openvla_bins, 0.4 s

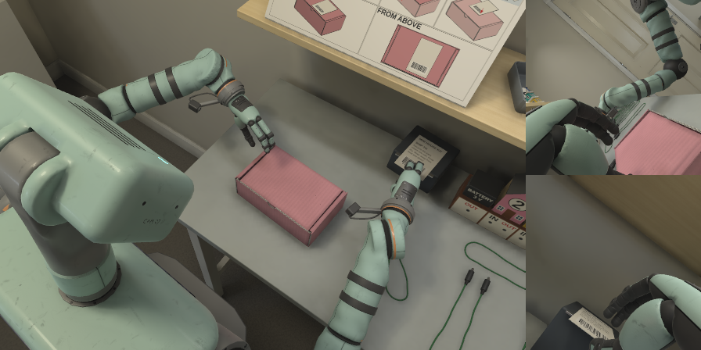R 314 2 903, 27 -19 94, 48 -82 -30, 24, tips 13 21 104, 17 58 105, 3 57 105. L -8 -68 915, 36 80 48, -56 -23 80, 49, tips 13 -8 105, 18 -72 105, 4 -67 105. Base. Camera 1653, 0 -55 -83

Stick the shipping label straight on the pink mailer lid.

129 129 128 129 128 129 78 128 128 128 128 128 128 128 128 128 128 128 127 128 129 128 114 128 125 128 128 133 128 128 133 128 128 128 128
